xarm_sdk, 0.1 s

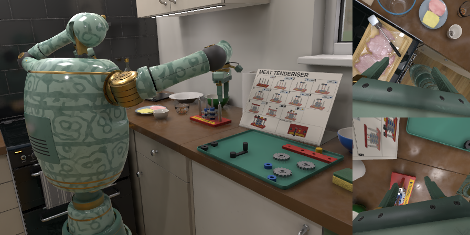R 576 -309 151, 0 0 -100, -99 -17 0, 67. L 336 330 284, 29 0 -96, 0 -100 0, 110. Base. Camera -594 -989 446, 74 61 -27, 62 -78 -6
right.set_servo_cartesian([575.6, -309.5, 151.2, -179.8, -0.1, -80.4])
right.set_gripper_position(514)
left.set_servo_cartesian([336.1, 329.9, 283.9, 179.9, -17.0, 0.0])
left.set_gripper_position(850)
base.move(0.0, 0.0, 0.0)

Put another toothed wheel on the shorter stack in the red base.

right.set_servo_cartesian([545.8, -356.9, 140.7, -180.3, -0.3, -83.9])
left.set_servo_cartesian([336.0, 330.2, 284.0, 179.9, -17.1, 0.0])
base.move(0.1, 0.1, 0.0)
